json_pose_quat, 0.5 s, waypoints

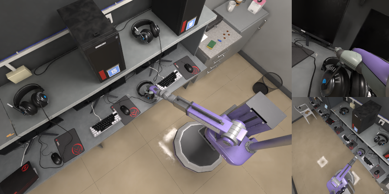R 255 -712 88, 31 -32 -90, -1 -94 33, 0, tips 56 85 82, 21 67 123, 4 67 124, -13 105 119, -35 108 94. Camera 665 -176 1603, -22 -31 -92, -81 59 0
{"arm": {"position": [0.255, -0.712, 0.088], "rotation": [0.168, 0.973, 0.022, 0.155], "gripper": 0.000, "thumb": [0.056, 0.085, 0.082], "index": [0.021, 0.067, 0.123], "middle": [0.004, 0.067, 0.124], "ring": [-0.013, 0.105, 0.119], "little": [-0.035, 0.108, 0.094]}}

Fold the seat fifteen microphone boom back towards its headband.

{"arm": {"position": [0.268, -0.729, 0.067], "rotation": [0.044, 0.989, 0.061, 0.126], "thumb": [0.078, 0.070, 0.071], "index": [0.020, 0.059, 0.122], "middle": [0.005, 0.056, 0.120]}}
